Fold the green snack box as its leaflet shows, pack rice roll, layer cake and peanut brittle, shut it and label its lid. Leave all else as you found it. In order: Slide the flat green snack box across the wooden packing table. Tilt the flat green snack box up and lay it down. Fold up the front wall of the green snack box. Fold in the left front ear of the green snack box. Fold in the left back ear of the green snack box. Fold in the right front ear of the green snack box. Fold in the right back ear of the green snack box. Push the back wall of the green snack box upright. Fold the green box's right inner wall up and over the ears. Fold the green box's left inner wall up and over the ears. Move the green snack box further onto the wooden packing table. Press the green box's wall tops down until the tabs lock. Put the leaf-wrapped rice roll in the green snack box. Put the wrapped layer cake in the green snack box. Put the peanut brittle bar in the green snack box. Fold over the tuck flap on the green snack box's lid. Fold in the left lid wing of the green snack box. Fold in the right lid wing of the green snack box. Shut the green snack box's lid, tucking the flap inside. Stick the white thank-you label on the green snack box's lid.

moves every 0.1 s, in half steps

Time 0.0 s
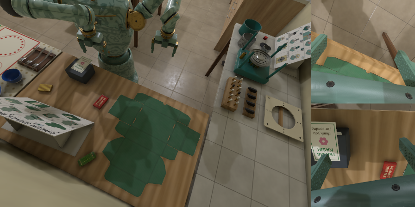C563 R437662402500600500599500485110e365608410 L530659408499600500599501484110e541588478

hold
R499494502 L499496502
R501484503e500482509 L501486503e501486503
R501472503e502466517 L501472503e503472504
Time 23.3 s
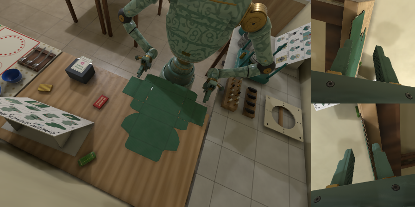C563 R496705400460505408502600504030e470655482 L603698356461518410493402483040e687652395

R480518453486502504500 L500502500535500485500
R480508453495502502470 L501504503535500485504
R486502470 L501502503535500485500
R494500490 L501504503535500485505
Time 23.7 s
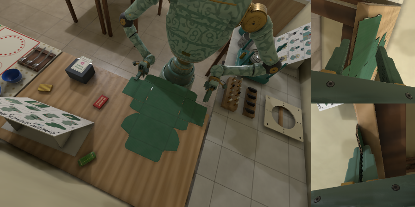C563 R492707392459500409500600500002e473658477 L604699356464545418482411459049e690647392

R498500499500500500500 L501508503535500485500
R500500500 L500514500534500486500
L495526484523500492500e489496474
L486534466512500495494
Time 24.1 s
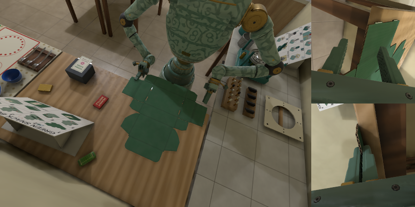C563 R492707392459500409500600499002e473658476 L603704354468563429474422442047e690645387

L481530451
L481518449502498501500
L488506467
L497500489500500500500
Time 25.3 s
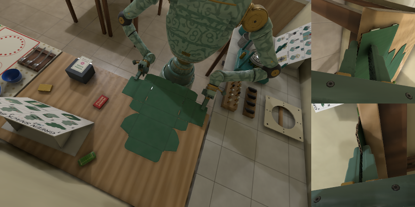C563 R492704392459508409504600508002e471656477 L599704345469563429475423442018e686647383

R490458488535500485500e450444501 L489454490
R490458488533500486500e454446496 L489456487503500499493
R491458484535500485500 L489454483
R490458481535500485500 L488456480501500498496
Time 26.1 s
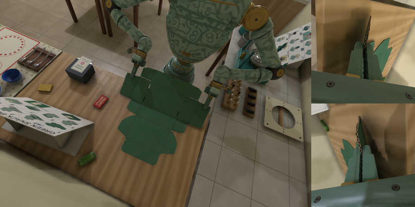C563 R487687383467561428525579556002e455636473 L594686337469565431474424440003e684642377

R489468478536500483500 L487466477521500491500
R493470487536500483500 L491470484533498486500
R496472495537500481500 L494472494540498485500
R499476502537500481500e487464464 L497474501540500485500
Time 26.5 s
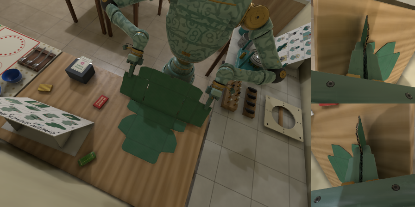C563 R485680381476581447533559574002e452630466 L592679334476581447468442426003e679639369

R502478510537500481500 L500478509538500484500
R503480515539500482500 L501478514540500485500
R506484519539500482500 L504482518540500485500
R507488517537500481500 L504484518540500485500
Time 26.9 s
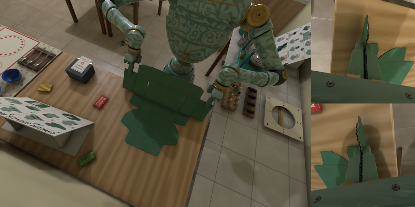C563 R486676384486595470539533586002e450623459 L592675337487594470462467414003e673634361

R506490514537500481500 L503488515540498485500
R506492514539498482500 L501492514540498485500
R506496514537498481500 L501496514540500485500
R507500513537500481500 L501498514540500485500
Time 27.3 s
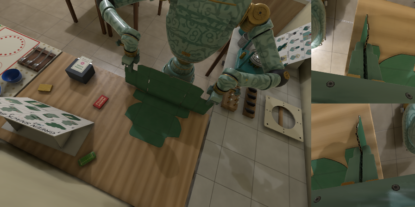C563 R486675387498600497540504591002e450620452 L593673340499600497459497409003e667629355

R506504510537502481500 L500500513540500485500
R505506507536502483500 L498504508537500486500
R502510501536500483500 L496508503539498487500
R501514494537500481500 L496512495540498485500
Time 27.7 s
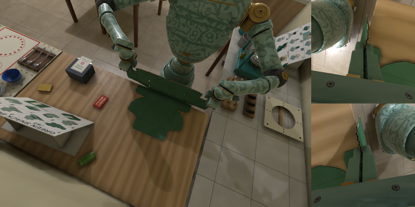C563 R486675387510597524539474588002e452618443 L593674340511597524461526412003e659625351

R500520491537500481500 L493516492537500486500
R500520491534502482500 L491518491536500487500
R502522496524502488500 L495518497528498490500
R506524501513502493500 L498520504515498492500
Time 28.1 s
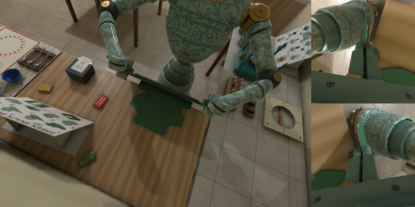C563 R485679386519588544535452580002e457619432 L592678338520588544464548420002e648624347

R507526508506502497500 L501524512
R508526511 L501526514503500499500
R508520506 L502516510
hold
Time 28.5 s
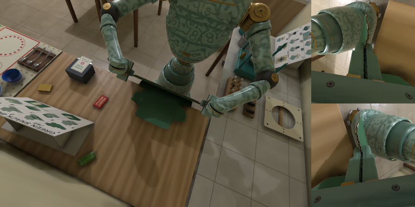C563 R486682387520586546535450579002e459621431 L593681340521587545464550421002e647626348

hold
hold
R503472495489502503500 L496470498492498503500
R502442492480502508500 L494438494483498507500
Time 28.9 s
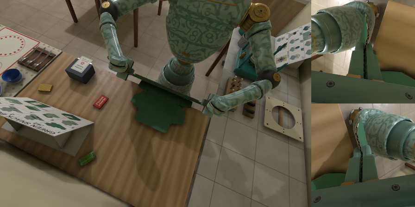C563 R485678386518589542536454581002e458620432 L593677339519589542464546419002e648625348

R504444500471502512500 L497442501474500511500
R509468509468502513500 L501468512469500515500e548500512
R508484511466500514500 L501484514467500516500e549514519
R508490506463500514500 L502488510465498515500e544514519
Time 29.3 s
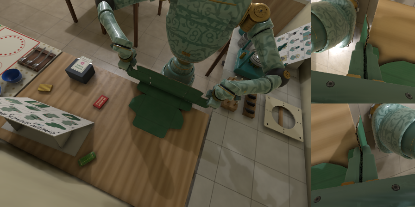C563 R486671388509598520539478589002e452616442 L593670340509598519460521411002e658622349

R504494500463500514500 L498492504465498515500
R502498496465500515500 L496498498465500515500
R500500491465500515500 L495500493465500515500
R498502490465500515500 L495504493465500515500
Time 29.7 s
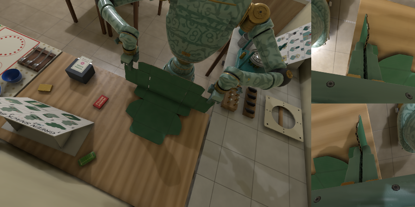C563 R486671386498600494540506591002e450617451 L593670339497600493460493409002e666625353

R498506490465500515500 L494506490465500515500
R498508487462500516500 L494508490465500515500
R496512486462500516500 L495512488465500515500
R496514486464502517500 L495514488463500514500
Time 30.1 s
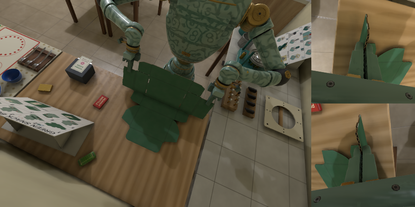C563 R485673384487594469538534586002e449620459 L592672337486594468462465414002e671630358

R496516486464500517500 L494518486463500514500
R495520488464500517500 L495520488463500514500
R497524494462500516500 L497524492463500514500
R500526500461500518500 L502528501463502514500
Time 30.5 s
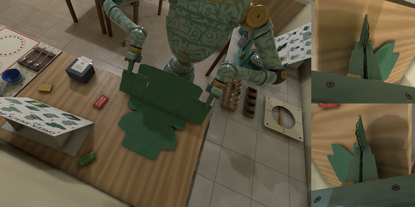C563 R484678382477581446533559574002e450625466 L590676335476580446468440426002e676637365

R504530509463500519500 L505532507464502513500
R506534514464502517500 L509536514467500512507
R508538523462502516500 L511538522475500509500
R510538528461500518500 L514540530486500506509
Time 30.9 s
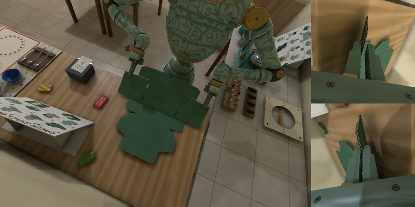C563 R485685385467560427525580555002e453631473 L592684338469565431474424440011e682642374

R515540528464498517500 L513544532
R515542528465498515500 L514546530498500499503
R512544524465500515500 L512548524
R511546522465500515500 L511548522500500500503
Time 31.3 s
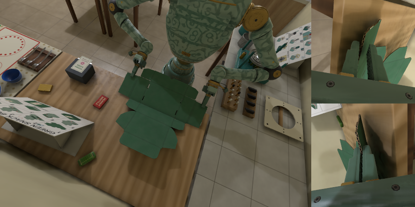C563 R487694390462534414514594531002e458641479 L594694344469564430474423441017e684645379

R510546519465500515500 L510550519
R509544516465500515500 L507550517
R507546513465500515500 L506552514
R505544512469500515500 L506546510
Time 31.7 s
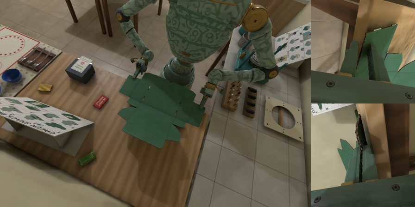C563 R489704393460506409503600505002e468653479 L596705347469564430474423441017e683648382

R503528508481500510500 L503530506500502500500
L503510504500502500503
R500500500
hold
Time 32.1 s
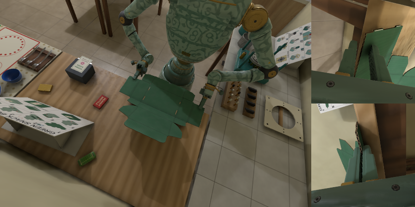C563 R489707394460500409500600500002e472657479 L596707347468564430474423441021e683649383

hold
L500500500
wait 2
R502500505 L502500505
R503500508500498500500 L503500511500498500500
L504500509
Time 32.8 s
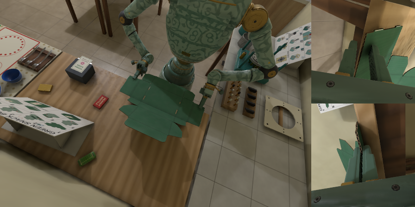C563 R490707394460500408500600500002e472657479 L596707349469564430475423441021e684649384

R501500503500498500532
hold
hold
hold
hold
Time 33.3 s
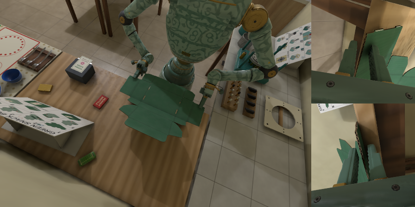C563 R490707395460500408500600500032e472657479 L597707349469564430475423441021e684649384

hold
R502498505503500499500
R511492535511500497500e484482517
R519482562520502492500e475466534
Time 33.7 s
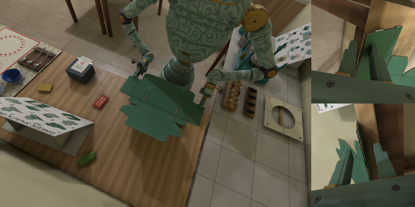C563 R491706398460503408501600503034e470655481 L597707349469564430475423441021e684649384

R515466549527502487500e465452531
R508454515533502486496
R506454492533500484500
R511460483533498484500
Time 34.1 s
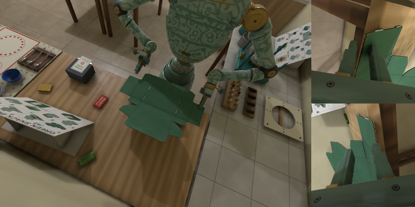C563 R493698403461529412512596526030e463645486 L597707349469564430475423441021e684649384

R518474471532496483500
R523488460533496481500
R526494455533496481500
R529496454533496481500
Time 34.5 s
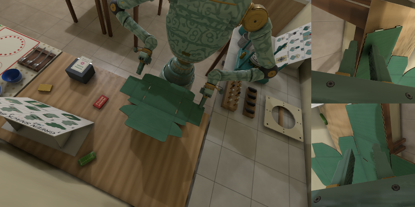C563 R497694396469554422523584549030e460642480 L597707349469564430475423441021e684649384

R531496455531496480500e497506442
R531496455531496480500
R531494455534496479500
R530496457534496479500
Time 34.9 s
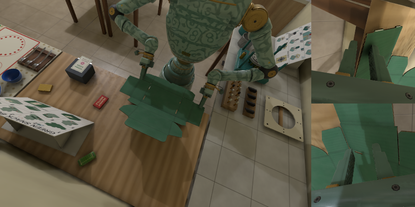C563 R504693386480574436532567567030e459644467 L597707349469564430475423441021e684649384

R530496457534494479500
R531496458534494479503
R534498457534496479500
R537506456533498481503
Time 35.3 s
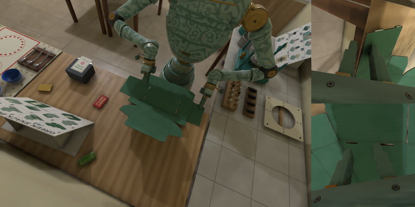C563 R510693376495589456537543582033e462644451 L597707349469564430475423441021e684649384

R545516454534498482500
R551522455535498480504
R554526454534500479500
R551530455530500482500
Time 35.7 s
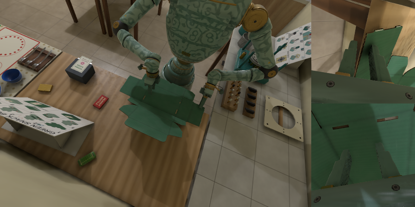C563 R521698366509598480541515590040e470645433 L597707349469564430475423441021e684649384

R541534465524500485500
R527538478516500491500
R512540490
R504538497501500498503
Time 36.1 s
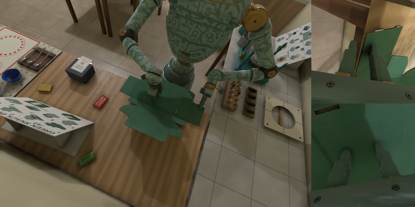C563 R527706360516598493541500591040e479647425 L597707349469564430475423441021e684649384

R500522500
R499522502
hold
hold
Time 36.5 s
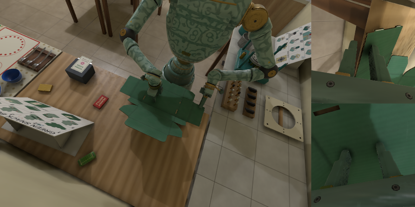C563 R527706360516598492541500591042e479647425 L597707349469564430475423441021e684649384

hold
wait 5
L499502497501500498521
hold
hold
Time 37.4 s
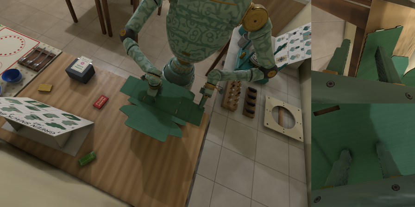C563 R527706360516598493541500591042e479647425 L597707349469564430474423441042e683649384

hold
L501488516504498500491
L506468548515498501500
L505462559522494505490
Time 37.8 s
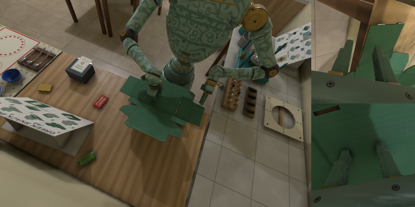C563 R527706360516598492541500591042e479647425 L598703356470569434476428435026e685648385

L495474545524486515500
L485486528523482521494
L481488524524480524500
L481488524524480524495
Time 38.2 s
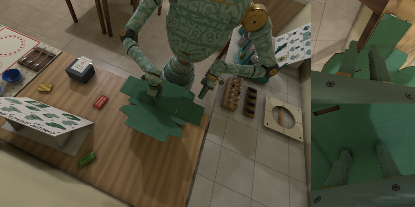C563 R527706360516598492541500591042e479647425 L595699362467575443496438421015e686649387

L482490522524482524500e500500500
L482490522524482524496
L483494520524480524500
L484496521524482524500
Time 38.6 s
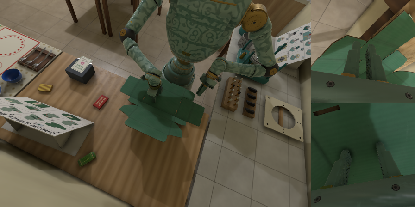C563 R527706360516598492541500591042e479647425 L592697367460578452517454413011e686649388

L484500521524482524500
L485502519525480522500
L485504519524480524500
L487506520524482524497
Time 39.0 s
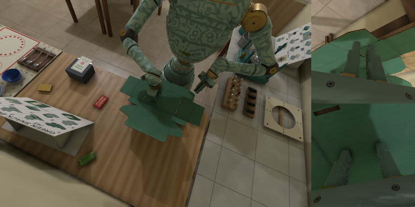C563 R527706360516598492541500591042e479647425 L589698372453579460536476410011e688650390

L487508520522482523500
L487508520522482523500
L486506518524482524500
L486506518524482524500
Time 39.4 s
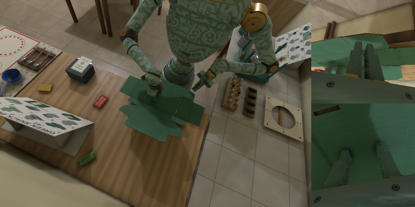C563 R527706360516598492541500591042e479647425 L586699377444576467550499413006e689650393

L488506519524480524500
L487506520524480524500
L485506519524482524503
L486506518524482524503
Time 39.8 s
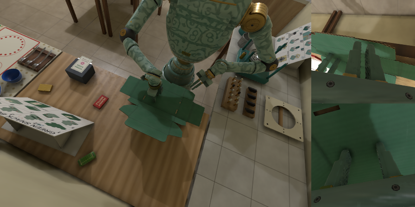C563 R527706360516598492541500591042e479647425 L583700381436571472559523423009e691650398

L486506518524482524500
L485506519522482523491
L486504518522480523500e504506527
L486506518524480524500
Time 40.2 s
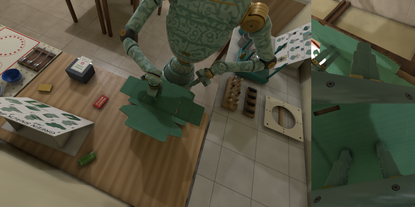C563 R527706360516598492541500591042e479647425 L581701385428564474563546438000e692651404

L485512519524482524500
L477528517521484520500
L466556514515488515500
L453572500507494508500
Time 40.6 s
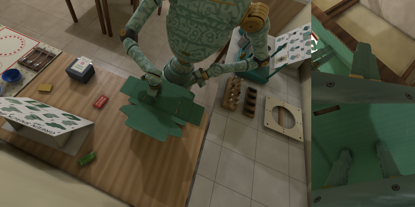C563 R527706360516598493541500591042e479647425 L574710389422557475562562452000e689657412

L442570485
R498500499 L500500500
hold
hold
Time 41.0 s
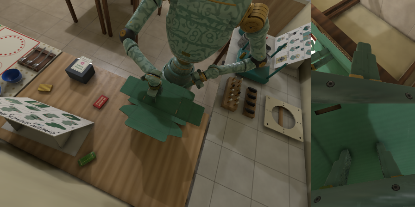C563 R527706359516598493541500591043e479647425 L574711388422557475561563452000e687659413

hold
hold
R499474502498492490506
R499448506499482481514
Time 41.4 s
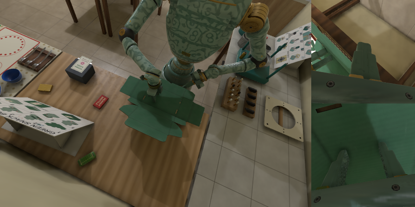C563 R527702360521597493537499593057e478647425 L574711388422557475561563452000e687659413

R497444505497478476500
R499460506497476471508
R500468504496474469500
R499468506496474469509
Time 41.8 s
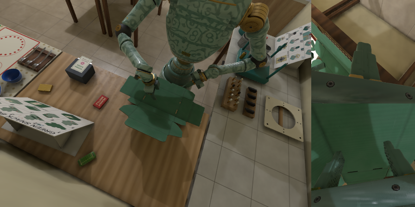C563 R527693361542591496519496598074e473644429 L574711388422557475561563452000e687659413

R499468506495476470500
R499468506495476470508
R497468505496476469500
R496466507496476469508
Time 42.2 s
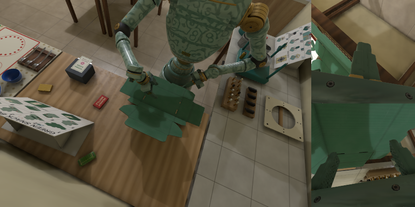C563 R526686362562579503500497600090e472644430 L574711388422557475561563452000e687659413

R498466508495476470500
R498468508496476473500
R500480504499484481500
R499492502
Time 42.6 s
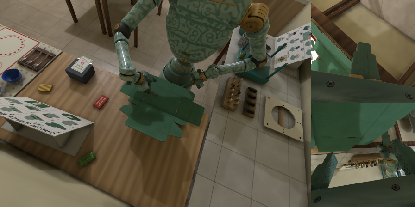C563 R526681363573568510486500599090e472644429 L574711388422557475561563452000e687659413

hold
hold
hold
R503500499 L502500501 B500499499
R507500499 L506500501 B501498499
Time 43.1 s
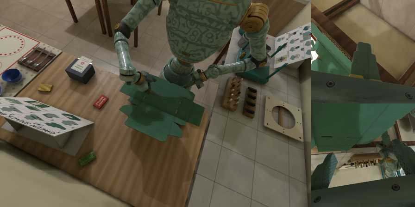C563 R526681364573568510486500599090e472644429 L574711388422557475561563452000e686659413

R509500500 L509500500 B501496500
R514500499 L513500498 B501494500
R517500498 L517498498 B502492499
R520500497 L519498499 B503491499
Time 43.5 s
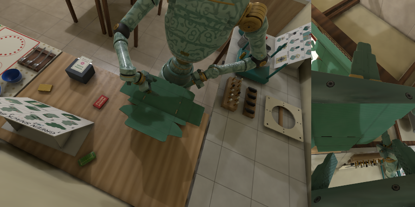C563 R526681364573568510486500599090e471644429 L574711388422557475561563452000e686657413

R520500497 L522500498 B503490500
R524500497 L525500495 B503488499
R529500497 L527498496 B503487499
R530500495 L529498497 B503486499
